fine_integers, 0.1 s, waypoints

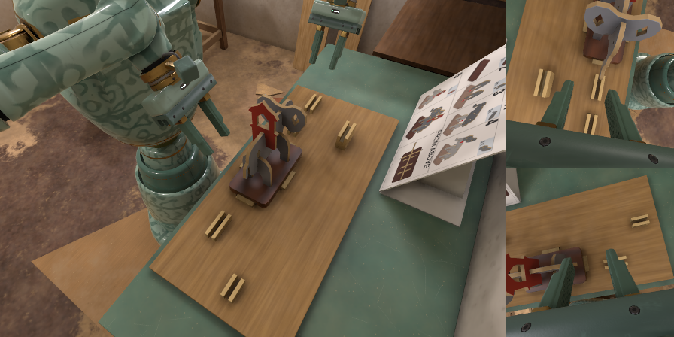R 470 -102 288, 52 9 -85, 17 -99 -1, 40. L 460 262 240, 9 -49 -87, -99 -17 -1, 40. Camera 771 -309 681, -42 41 -81, 75 66 -5
47043,-10168,28781,-29632,-2455,-8405,3972,45962,26212,24022,21030,-17844,5708,3988

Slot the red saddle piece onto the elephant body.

47148,-10545,28715,-29808,-2402,-8285,4055,45986,26221,23977,20941,-17827,5787,3988
